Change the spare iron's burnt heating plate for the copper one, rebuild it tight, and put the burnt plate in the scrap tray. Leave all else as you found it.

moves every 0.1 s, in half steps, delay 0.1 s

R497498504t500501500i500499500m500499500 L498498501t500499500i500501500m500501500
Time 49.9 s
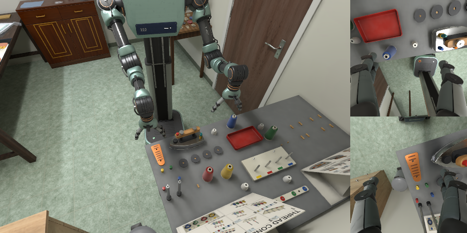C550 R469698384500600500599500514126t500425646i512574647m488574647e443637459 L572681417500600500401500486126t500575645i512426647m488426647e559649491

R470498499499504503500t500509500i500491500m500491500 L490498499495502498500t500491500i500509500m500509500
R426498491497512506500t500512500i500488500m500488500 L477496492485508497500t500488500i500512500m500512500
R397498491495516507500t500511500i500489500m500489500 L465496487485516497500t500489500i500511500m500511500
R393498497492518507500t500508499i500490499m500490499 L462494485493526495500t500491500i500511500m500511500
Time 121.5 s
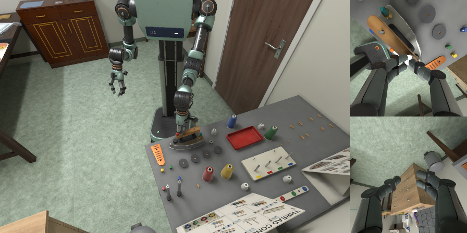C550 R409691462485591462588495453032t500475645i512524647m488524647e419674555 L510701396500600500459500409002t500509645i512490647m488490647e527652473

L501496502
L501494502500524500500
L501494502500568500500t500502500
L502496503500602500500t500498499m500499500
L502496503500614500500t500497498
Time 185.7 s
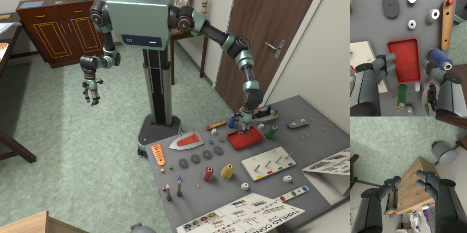C550 R371692442482591464584495446032t500475645i512524647m488524647e390674534 L590706403500600500483499599054t500536645i512465647m488464647e588626480

L501498502 B503455486
B502463488
B502471490
B501479493
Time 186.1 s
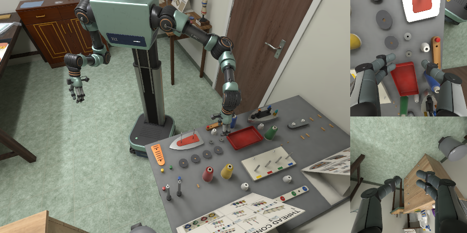C550 R348692449481591464582495443032t500475645i512524647m488524647e370674539 L565705401500600500487500599054t500536645i512465647m488464647e566626477

B501488496
hold
hold
hold
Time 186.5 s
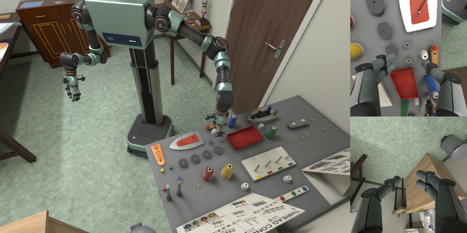C550 R343692450480591465581495442032t500475645i512524647m488524647e365674541 L560705400500600500488500599054t500536645i512465647m488464647e559626477

hold
hold
hold
Lt500502501i500498500m500499500
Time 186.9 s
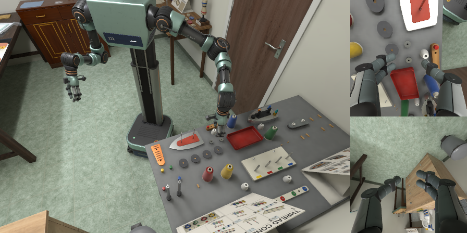C550 R344691450480591465581495442032t500475645i512524647m488524647e365674541 L561706400500600500488500599054t500536645i512465647m488464647e560626477

Lt500510503i500491502m500491502
Lt500521504i500478503m500478503
Lt500530501i500472501m500469501
Lt500527498i500474499m500471498
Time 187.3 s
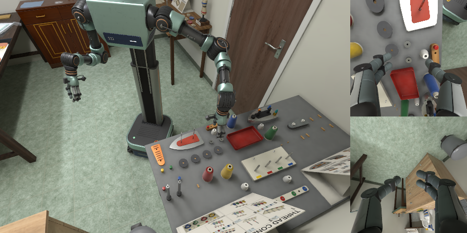C550 R344691450480591465581495442032t500475645i512524647m488524647e365674541 L561706400500600500488499599082t500550649i512451649m488451650e560626477

Li500480497m500481497
Lt500510498
Lt500505499
Lt500503499
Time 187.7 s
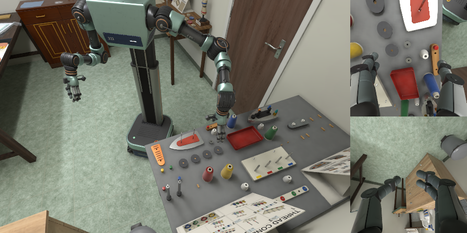C550 R344692450480591465582495442032t500475645i512524647m488524647e365674541 L561706400500600500488500599126t500574646i512427647m488427647e560626477

Lt500498500i500502500m500502500
L488492500500492500500t500489500i500511500m500510500
L473484497500484500500t500488500i500512500m500511500
L451476490499470498500t500490499i500511499m500510499
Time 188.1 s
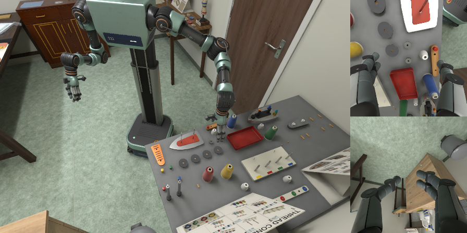C550 R344691450480591465581495442032t500475645i512524647m488524647e365674541 L559705400500600501484499599118t500568646i512434647m488433648e560626477

L430468484499458498500t500493499i500510499m500510499
L413468479500448500500t500494500i500511500m500510500
L402472476500440500500t500494500i500512500m500511500
L399482474500436500500t500494500i500512498m500512500
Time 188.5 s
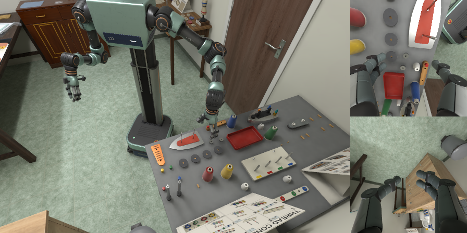C550 R344691450480591465581495442032t500475645i512524647m488524647e365674541 L544699396500600500453500588095t500558646i512447647m488445647e556632474

L397492475500434500500t500493500i500512494m500511497
L395498476500434500500t500492499i500513488m500511492
L395500476499434498500t500492499i500506493m500511488
L401510477499438498500t500491496i500504493m500505493
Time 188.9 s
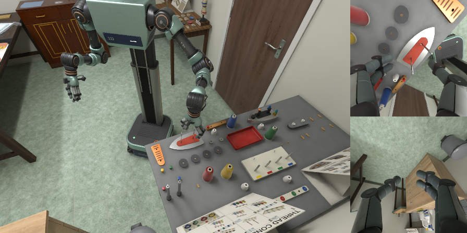C550 R344691450480591465581495442032t500475645i512524647m488524647e365674541 L521698390500600500417500556071t500550645i512463639m488460642e541649467

L403526478498440501500t500491493m500503495
L409544480500444500500t500491491i500501498
L416556480500446500500
L418564479500448500500t500496495
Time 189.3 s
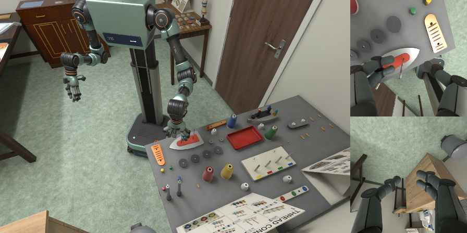C550 R344692450480591465581495442032t500475645i512524647m488524647e365674541 L501705385500600501401500515056t500538638i512465634m488465635e519661462

L422562479497450499500t500499502i500503500m500503499
L424558483497452499500t500503502i500500501m500500499
L430554484497456499500t500500499i500501500m500499500
L446542489500466500500t500499496i500499500m500499500
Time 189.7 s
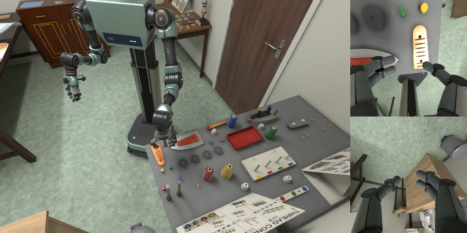C550 R344692450480591465581495442032t500475645i512524647m488524647e365674541 L484719380500600500403500478054t500538637i512466635m488466634e500665459

L463528491500476500500
L482514496498488501500
L494502501
hold
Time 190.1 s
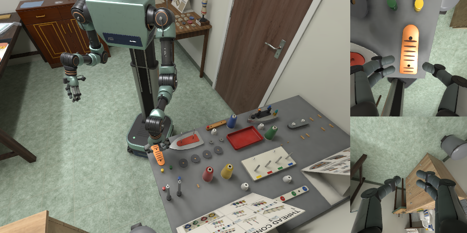C550 R344692450480591465581495442032t500475645i512524647m488524647e365674541 L477725378500600500407500463053t500536633i512465635m488465634e491665456

hold
L501498502
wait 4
L501498502
L503500501
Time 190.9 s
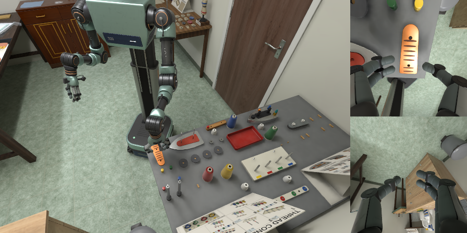C550 R344692450480591465581495442032t500475645i512524647m488524647e365674541 L477725378500600500407500463053t500536633i512465635m488465634e491665457

hold
hold
L500510500
L500526496
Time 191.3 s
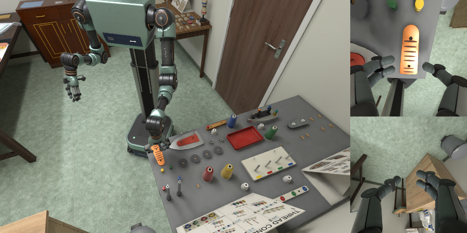C550 R344692450480591465581495442032t500475645i512524647m488524647e365674541 L477725378500600500407500463053t500536633i512465635m488465634e492665457

L500542496
L501550497499500498500
L500544500
L500530500
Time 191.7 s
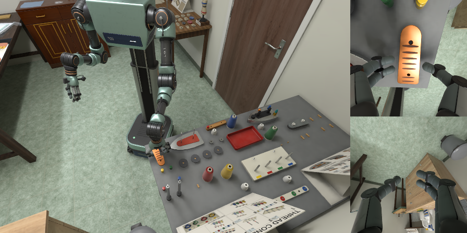C550 R344692450480591465581495442032t500475645i512524647m488524647e365674541 L477735377501600500407501463053t500536633i512465635m488465634e490664455

L501514502
hold
Lt500500501
hold
Lt500498498i500503496m500503496
L501502502t500498500i500501500m500501500
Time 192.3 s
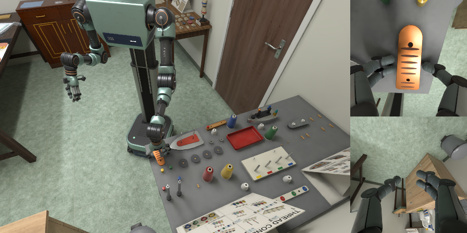C550 R344692450480591465581495442032t500475645i512524647m488524647e365674541 L477738377500600500407500463053t500536633i512465635m488465634e489664454

L501504502t500496499i500502499m500503499
L501504502t500496499i500503500m500503500
Li500503499
L501504502
